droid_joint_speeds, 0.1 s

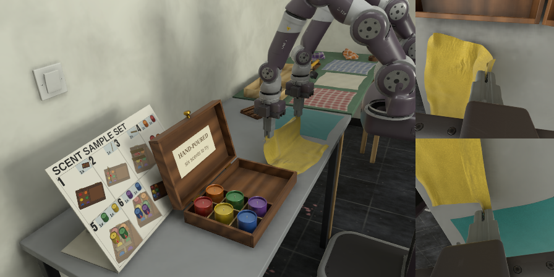R joints -34 34 11 106 1 29 -49, 381 32 120, -1 0 -100, 99 -12 -1, 2. L joints 10 32 8 116 0 23 73, 409 250 120, 0 0 -100, 99 -12 0, 2. Torso joints 724. Base. Camera -5 1253 650, 50 -74 -45, -85 -53 -6

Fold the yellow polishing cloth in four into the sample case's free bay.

[0.18, 0.48, -0.02, -0.46, 0.00, 0.00, -0.18, 0.98, -0.07, 0.54, -0.02, -0.56, 0.00, 0.03, 0.07, 0.98, 0.000, 0.000, 0.000, 0.00]
